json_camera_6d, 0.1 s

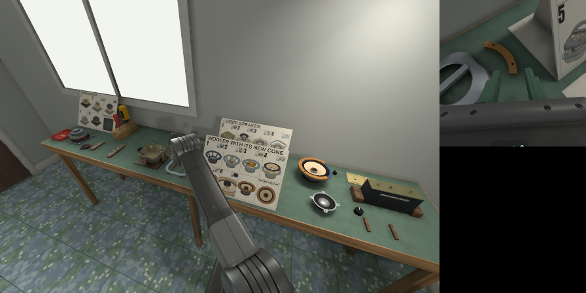R -105 19 1134, 61 25 76, 61 46 -64, 37. Base. Camera 758, 0 -81 -59
{"arm": {"position": [-0.105, 0.019, 1.134], "rotation": [0.509, -0.851, -0.130, 0.613, 0.464, -0.640], "gripper": 0.037}, "base": [0.000, 0.000, 0.000]}

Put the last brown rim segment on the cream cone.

{"arm": {"position": [-0.102, 0.023, 1.144], "rotation": [0.509, -0.851, -0.131, 0.615, 0.466, -0.636], "gripper": 0.037}, "base": [0.000, 0.000, 0.000]}
